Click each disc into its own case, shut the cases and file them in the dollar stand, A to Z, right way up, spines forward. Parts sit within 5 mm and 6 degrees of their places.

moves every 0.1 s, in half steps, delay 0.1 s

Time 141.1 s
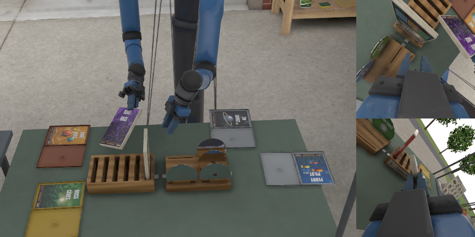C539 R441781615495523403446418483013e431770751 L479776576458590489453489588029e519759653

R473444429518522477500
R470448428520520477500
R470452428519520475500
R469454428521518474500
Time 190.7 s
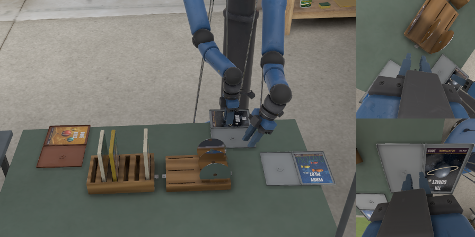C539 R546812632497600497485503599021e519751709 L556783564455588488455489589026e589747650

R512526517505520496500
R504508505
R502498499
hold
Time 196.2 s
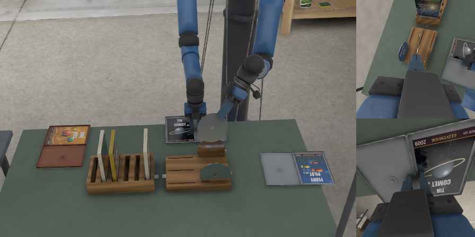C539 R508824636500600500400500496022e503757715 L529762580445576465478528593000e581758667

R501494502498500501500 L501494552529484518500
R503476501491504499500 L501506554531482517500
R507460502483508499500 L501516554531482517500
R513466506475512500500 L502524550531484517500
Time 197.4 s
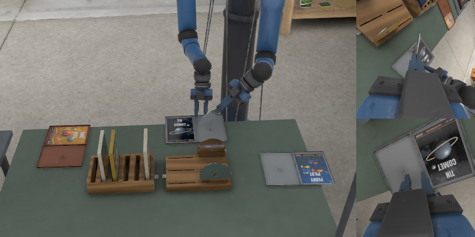C539 R515816646496587451402505518029e501769753 L531779612428569490445453569000e590768691

R501496548465512495504 L506548542530482513500
R495500548466510493500 L504546543532482513500
R490504546465508491504 L504546543532480513500
R484514541464506487500 L504546543530480513500
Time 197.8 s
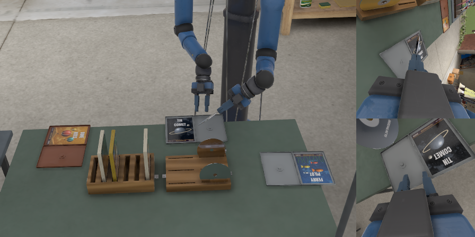C539 R516815656494571430404515524036e496769773 L532789622423563495443433547000e593769702

R481522536465502484505 L503546541530482513500
R478526529468496481500 L505544539532482513500
R480530522470492481504 L504544537532480513500
R482532517472492480500 L501542529529480511500
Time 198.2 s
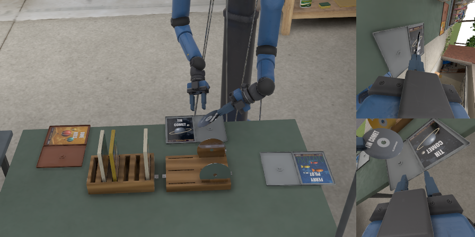C539 R511819664500552415407532519045e492765788 L533800631417556497445419521000e594770712

R487530511474492479500 L501538523527482512500
R494520506483496487500 L503524514517488507500
R498506501494498496500 L501508504507496502500
hold
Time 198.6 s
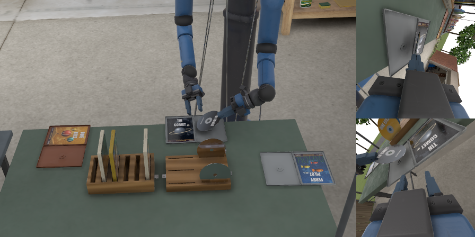C539 R509826667510535407412547508049e497765791 L534807636413550496450413499000e595770717

L500498500
hold
hold
hold
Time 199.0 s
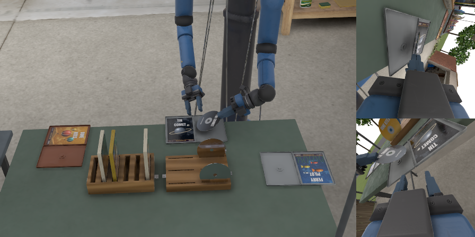C539 R509826667510535407412547508049e497765790 L534807636413550497450413498000e595770717

hold
R487510498487498492500 L498512501499500498500
R470522498473496484503 L497524503499500496514
R459524497470496481500 L497518503
R454516494474494479500
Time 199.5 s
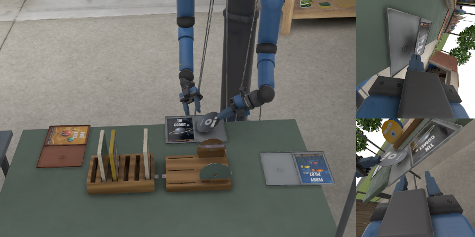C539 R505828666513525404415552502049e501766787 L533810637414551497449414498000e595770717

R447504493480488479500
R440496491484482478500
R432488493490478476500 L500500500
R429480496496472476500
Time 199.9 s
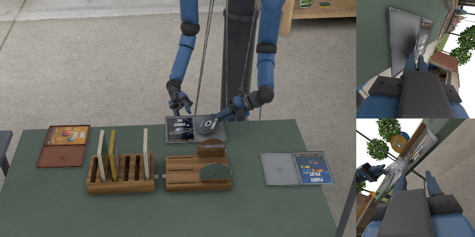C539 R494830665524506403425565485052e505769772 L533811637414551497449414498014e595770717

R437476500501470478500
R447474499504470482500
R476480485506476485500
R504488467504486492500 L502502499
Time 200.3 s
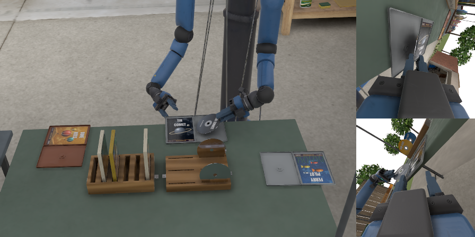C539 R480825665545500411442576471052e495770757 L533811637414551497449414498014e595770717

R523494454501494497500 L506516500
R528496451 L513530500
R521498468 L515538501
R508500487 L513538500
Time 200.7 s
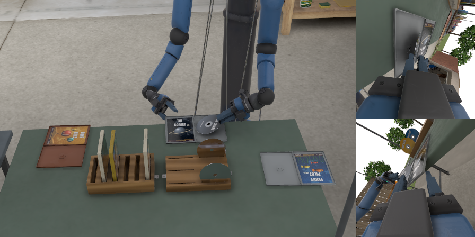C539 R483824656551500414447579469052e491769751 L534814637414551497449414498014e595770717

L513524502
L517508501
R499498503 L522500501
L522496501
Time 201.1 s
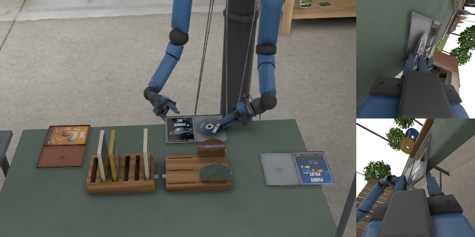C539 R484824654551500414447579469052e491769750 L538820637414551497449414498014e595770716

L512486498501502489500
L502476493501502478503
L492478490502502470500
L488488489503502465506
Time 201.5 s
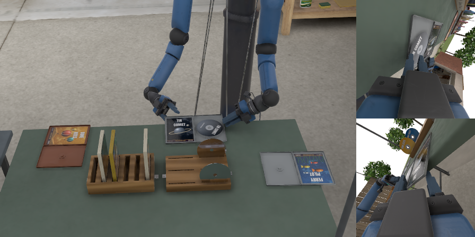C539 R484824654551500414447579469052e491769750 L541817636418558498442418499014e595770716

L484496491503502465500
L480500492503502465508
L477502493501502466500
L475502496501502466503
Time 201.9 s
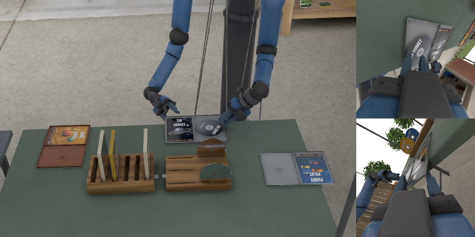C539 R484824654551500414447579469052e491769750 L537816634437577500423437498022e595770711

L474504498500500464500
L473506501500500464500
L473506503501500466500
L474506505501500466500
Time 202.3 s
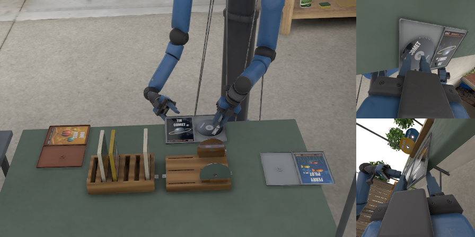C539 R484824654551500414447579469052e491769750 L531817634460592501409460498025e591770704

L477508508499500466500
L478510510499498466500
L484514510499498466500
L491518510500498468500
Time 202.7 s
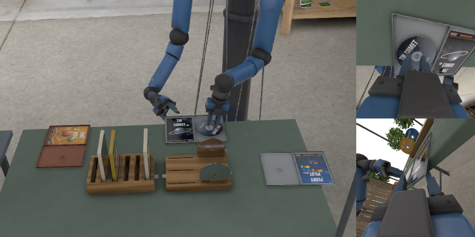C539 R484824654551500414447579469052e491769750 L526819635485599500401485497025e584768697

L496522508499500479500
L499524503
L501518502500500500500
hold
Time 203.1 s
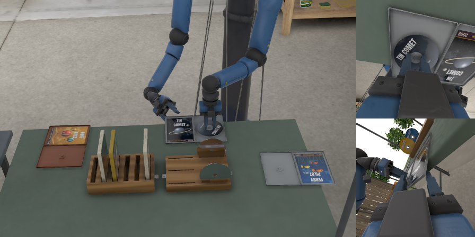C539 R484824654551500414447579469052e491769750 L524823636501600500400501497025e579767694

hold
hold
hold
hold
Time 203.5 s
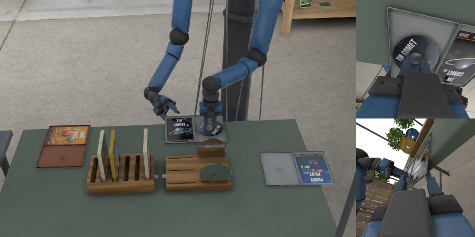C539 R484824655551500414447579469052e491769750 L524824636500600500400500496025e580767694

hold
L502504499
L506504498
L510504499
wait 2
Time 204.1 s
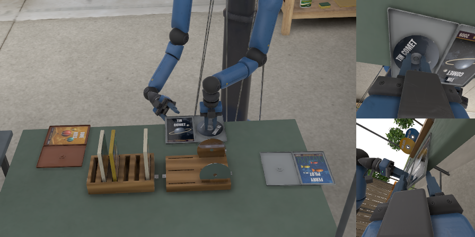C539 R484824655551500414447579469052e491769750 L525824636500600500400500497025e580767695

hold
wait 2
L504496501
L503490501
L497492499
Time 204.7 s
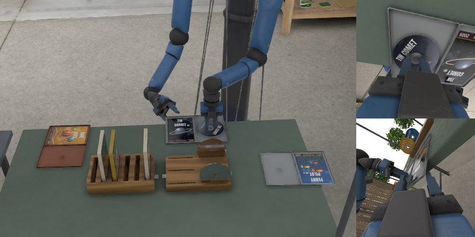C539 R484824655551500414447579469052e491769750 L526824636500600500400500497025e580767695

L494498500
L494506500
L496510499
L496508499
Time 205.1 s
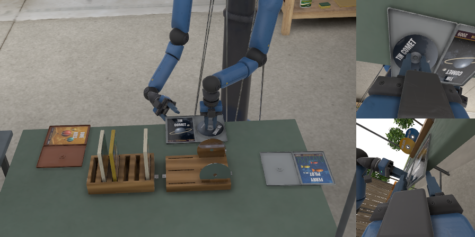C539 R484824654551500414447579469052e491769750 L525823636500600500400500497025e580767694

L494504502
L494504502
hold
hold
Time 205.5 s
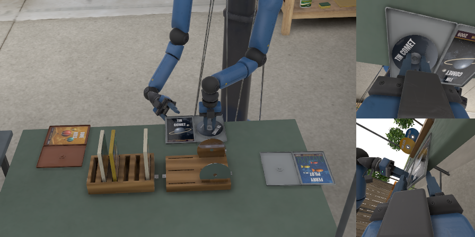C539 R484824655551500414447579469052e491769750 L524824636500600500400500497025e579767694

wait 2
L500512500
L500520500
L500530500
L500538500
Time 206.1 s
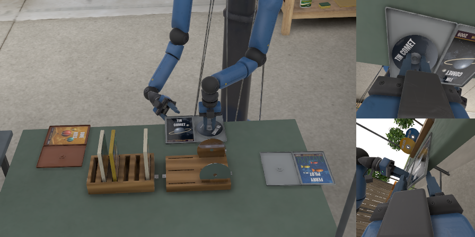C539 R484823655551500414447579469052e491769750 L524824636500600499400500497025e579767694

hold
hold
hold
R496504495 L499494498501502502500
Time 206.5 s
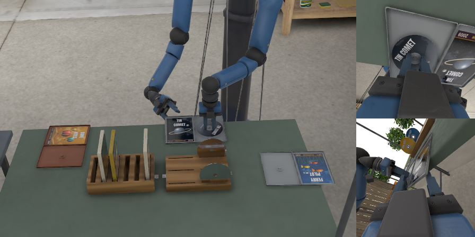C539 R484823655551500414447578469052e491769750 L524824636500600499400500497025e579767693

R494498496498500501500 L500456494499508503500
R499470496492500513500 L504434480494520508500
R507438502486500526500 L512438473491528511500
R522426507482500529500 L520448466490532514500
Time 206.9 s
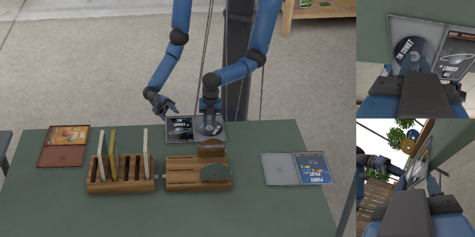C539 R483821654550500414444576467052e492769752 L524817634497600498400497504025e580767694

R532428506481500530500 L523452461490534514503
R539436502481500532500 L524456454489534512500
R544444500481500532500 L525460449489534512500
R553454501482500529500 L525460449489534512500
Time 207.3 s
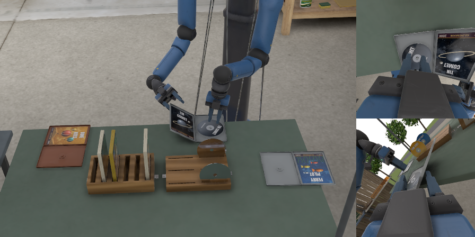C539 R490806655551500414428555458052e501770764 L529806626486599492405489530025e582767693

R561460500482500529500 L526458451489534512500
R563460498481498530500 L528458452487534513500
R559462495481498532500 L531460454487534513500
R554472492481500532500 L531460456487534513500
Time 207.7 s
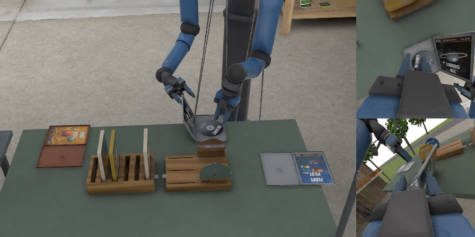C539 R502796655551500414418531452052e505769773 L534797614474596489418483554028e584767688

R552482491481500530500 L531460454487532513500
R553496495482500529500 L531460456487532513500
R559510499482500529500 L534460457486534513500
R565524504483500531500 L535460459486534513500
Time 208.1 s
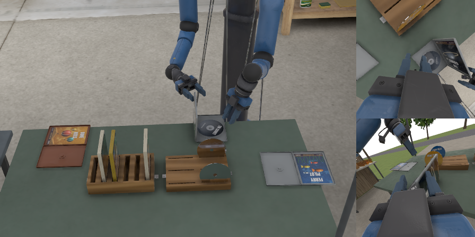C539 R514792653551500414414504449052e504768778 L541788604462592489436482574028e586765682

R563534504483500531500 L533460461487532511500
R556540502482500529500 L534460463487532511500
R547542501484500527500 L533464466487530513500
R539546504484500527500 L520478478492518507500
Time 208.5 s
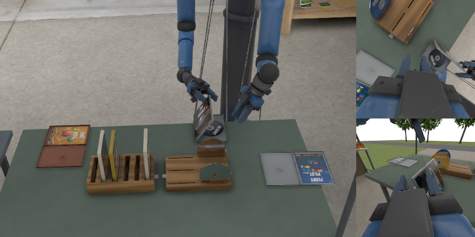C539 R528799654550500414416478451052e500768778 L549779596450586491458486590028e589762673

R533548504484498529500 L506492494496506501500
R527548504483500531500 L501500502
R523544505483500531500
R528528514483500531500
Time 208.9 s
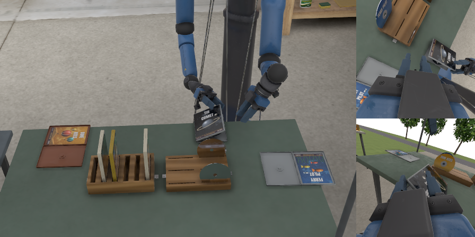C539 R535809654550500414423455455052e498769774 L552776593447584491467488594028e590761670

R531510523481500532500
R515506531480498534500
R494506534480498534500
R482508535482500534500
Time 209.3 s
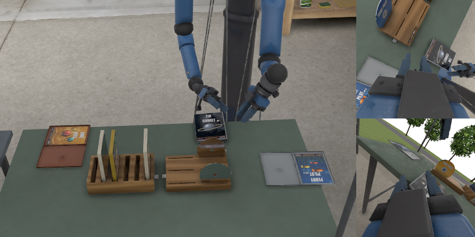C539 R540813658551501414437432463052e497769774 L552776593447584491466488593028e590761670

R479508532481500532497
R475512519481500532500
R470518504481500532500
R468520498481500532500
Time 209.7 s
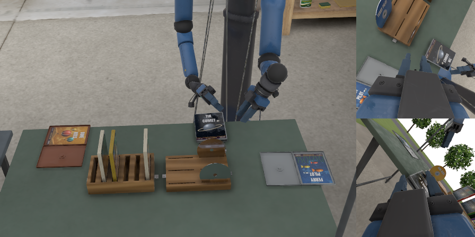C539 R536816665550501414457414474052e497768779 L552776593447584491466488593028e590761670

R467518496481500532495
R468518498481500532500
R466518499482500534500
R466518499482500534500
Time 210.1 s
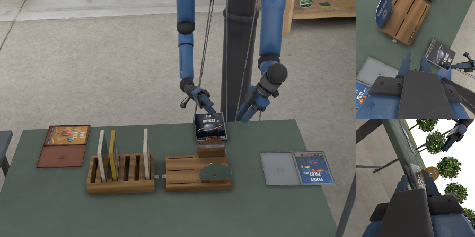C539 R528820664550501414479403487044e500768777 L552776593447584491466488593028e590761670

R468516498482500529500
R480510498489502518500
R494504500496502506497
R500500500498500501497
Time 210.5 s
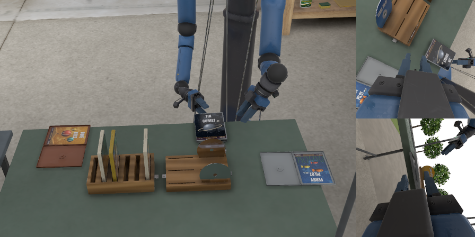C539 R522823664550501413500400499044e501769774 L552776593447584491466488593028e590761670

R500500500500500500497
R500500500502500499497
hold
R500498500500500500500
